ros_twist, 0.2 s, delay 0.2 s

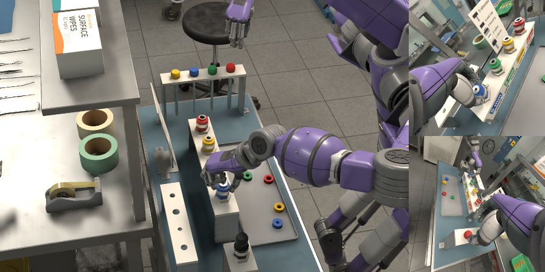R 375 -288 274, 0 -1 -100, 56 83 0, 40, tips 15 19 124, 24 74 125, 6 74 126, -10 41 66. L 519 150 153, 0 0 -100, -84 54 0, 26, tips 15 -26 124, 24 -67 126, 6 -68 125, -10 -43 56. Base. Camera 773 1155 1268, -15 -72 -68, -98 19 1

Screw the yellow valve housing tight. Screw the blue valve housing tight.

right_twist: {linear: {x: 0.000, y: 0.000, z: 0.000}, angular: {x: 0.00, y: 0.00, z: 0.00}}
right_gripper: {position: 0.040}
right_thumb: {thumb_x: 0.000, thumb_y: 0.000, thumb_z: 0.000}
right_index: {index_x: 0.000, index_y: 0.000, index_z: 0.000}
right_middle: {middle_x: 0.000, middle_y: 0.000, middle_z: 0.000}
right_ring: {ring_x: 0.000, ring_y: 0.000, ring_z: 0.000}
left_twist: {linear: {x: 0.001, y: 0.003, z: 0.004}, angular: {x: 0.00, y: 0.00, z: -1.68}}
left_gripper: {position: 0.011}
left_thumb: {thumb_x: 0.000, thumb_y: 0.000, thumb_z: 0.000}
left_index: {index_x: 0.000, index_y: 0.000, index_z: 0.000}
left_middle: {middle_x: 0.000, middle_y: 0.000, middle_z: 0.000}
left_ring: {ring_x: 0.000, ring_y: 0.000, ring_z: 0.000}
cmd_vel: {linear: {x: 0.000, y: 0.000}, angular: {z: 0.00}}
